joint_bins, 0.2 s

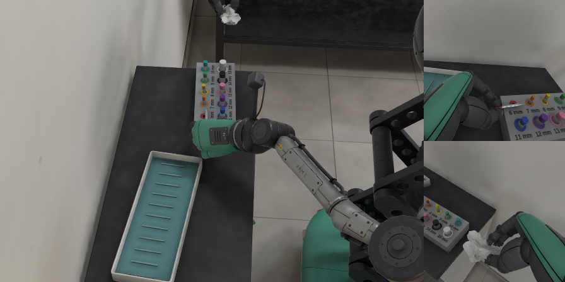R joints 107 72 -119 104 -75 33 -168, 507 -249 120, -10 35 -93, 96 28 1, 10, tips 12 28 126, 24 54 126, 7 51 127, -10 42 56, -21 41 51. L joints 42 52 -66 112 18 -38 106, 506 67 49, 18 -69 -71, -97 -26 0, 0, tips 15 -38 124, 16 -54 126, 6 -44 65, -10 -41 58, -21 -40 53. Torso joints 306. Base. Camera 385 897 960, 9 -65 -75, -99 -13 0

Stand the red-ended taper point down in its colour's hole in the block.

128 128 128 128 128 128 128 0 128 128 128 128 128 128 128 128 128 128 128 128 128 128 128 128 128 128 128 128 128 128 0 128 128 128 128 128 128 128 128 128 128 128 128 128 128 128 128 128 128 128
